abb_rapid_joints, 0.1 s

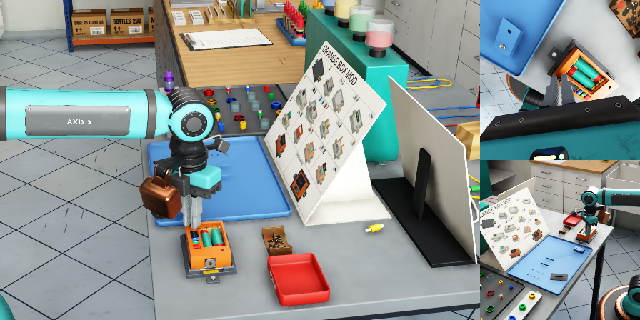R joints -10 -24 121 0 82 137, 407 62 55, 1 1 -100, 80 -60 0, 8. Camera 354 -1066 756, 11 89 -45, 99 -12 1
MoveAbsJ [-9.9,-24.0,121.1,0.2,82.5,136.7], vmax, fine, tool0;
g_MoveTo 7.6;

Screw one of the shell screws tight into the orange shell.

MoveAbsJ [-10.1,-23.7,121.0,0.0,82.8,163.9], vmax, fine, tool0;
g_MoveTo 0.0;
